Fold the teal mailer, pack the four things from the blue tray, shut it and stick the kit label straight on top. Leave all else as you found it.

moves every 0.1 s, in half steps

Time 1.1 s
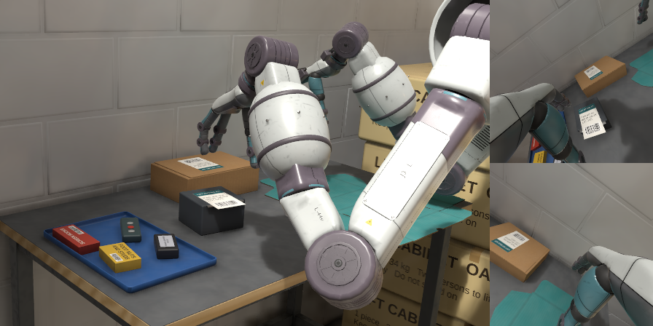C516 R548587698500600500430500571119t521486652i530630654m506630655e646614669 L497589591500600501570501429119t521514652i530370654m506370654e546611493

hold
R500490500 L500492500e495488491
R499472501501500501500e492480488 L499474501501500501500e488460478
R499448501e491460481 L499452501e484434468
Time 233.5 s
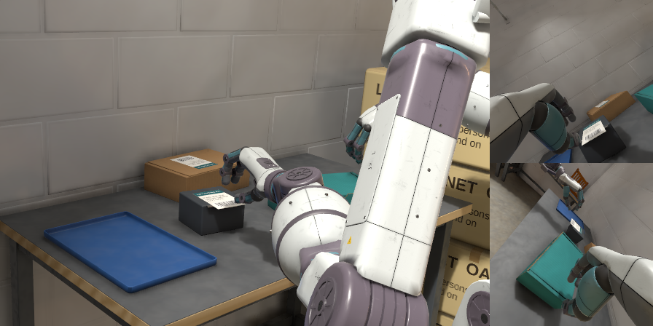C516 R588605663491596528408502462037t521529653i530587655m506586654e702576595 L501606583458567562537574445024t522464653i530419655m506419655e538593419

L503514506506500503500
L507530510512500508500
L511544515515500510500e611538522
L515546516517500512500e581528525
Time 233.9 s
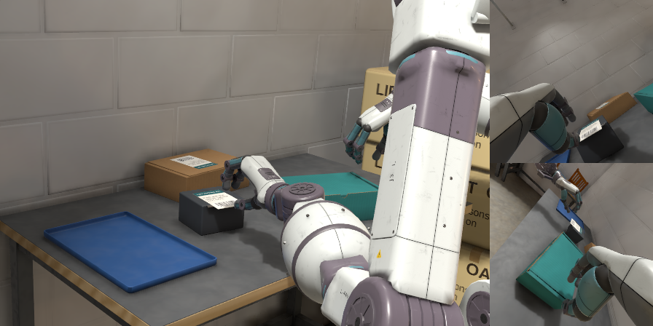C516 R588605662491596528408502462037t521529653i530587655m506586654e702576595 L502611585455561566534580450024t522464653i530419655m506419655e553598422

L514546517517502512500
L509544519515502510500
L499538525510502507500e471510524
L482524536t500499500i500502500m500501500e470516536
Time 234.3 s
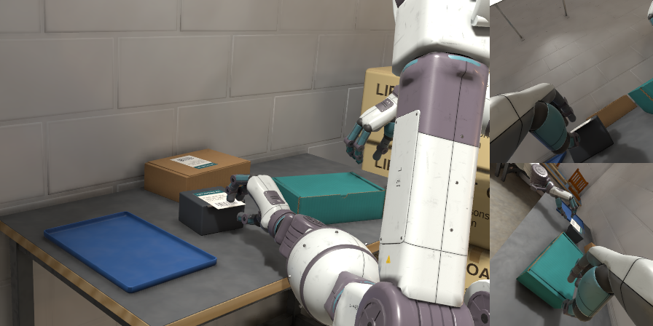C516 R588605662491596528408502462037t521529653i530587655m506586654e702576595 L504620590452550572528586458024t522464653i530419655m506419655e554600427

L476510539t500497499i500503499e485518539
L479504530t500499500i500502500e492514532
L488500519t500496500i500503500m500504500e498508521
L491500511t500498500i500502500m500501500e500506514
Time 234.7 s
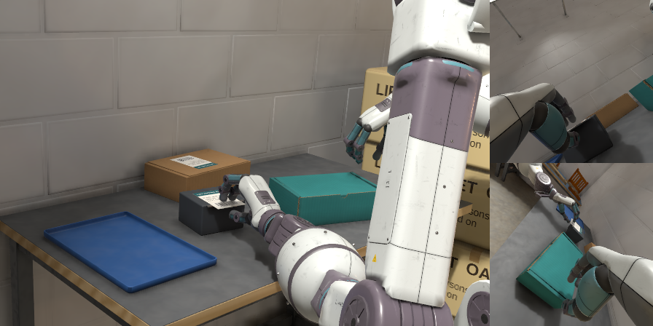C516 R588605663491596528408502462037t521529653i530587655m506586654e702576595 L499621596452550572527587458020t522462653i529422655m506421655e552603433

Lt499500500m500501500
L499502501t499500500m500501500
Lt500496499i500503499m500503499
Lt500499500i501500500m500501500
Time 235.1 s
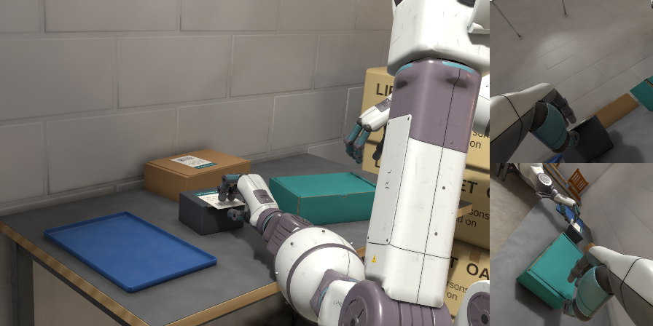C516 R588605663491596528408502462037t521529653i530587655m506586654e702576595 L499621597452550572527587458016t521461653i529424654m506423655e552604434

R500500500 Lt500497500i500503500m500504500
Lt500497500i500503500m500504500
Lt500496500i500504500m500505500
Lt500496500i500504500m500505500
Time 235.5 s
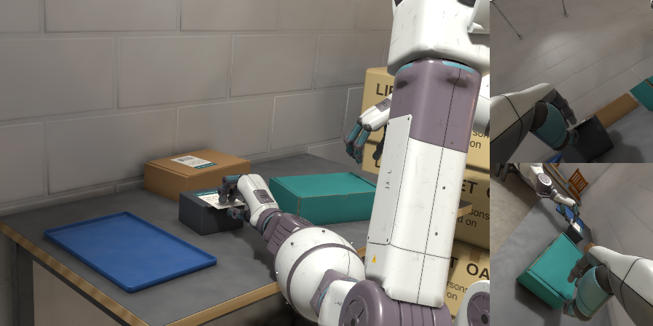C516 R588605663491596528408502462037t521529653i530587655m506586654e702576595 L499621597452550572527587458008t522457653i530428654m506428654e552604434

Lt500497500i500504500m500505500
Lt500496500i500504500m500505500
Lt500496500i500504500m500505500
Li500501500m500500499
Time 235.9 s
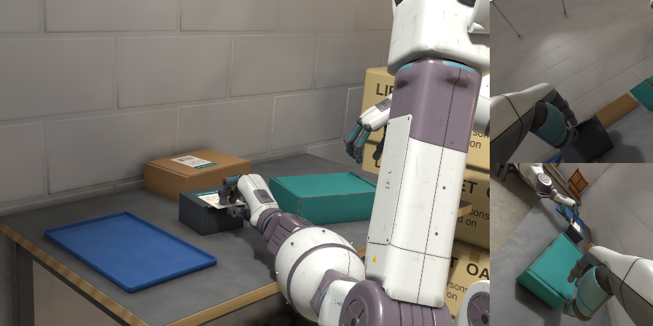C516 R588605663491596528408502462037t521529653i530587655m506586654e702576595 L499621597452550572527587458003t522455654i530431655m506432655e552604434

Lt500498500m500502499
Lt500494498i500504498m500504498
Lt501490496i500507497m501506498
Lt501488496i500508497
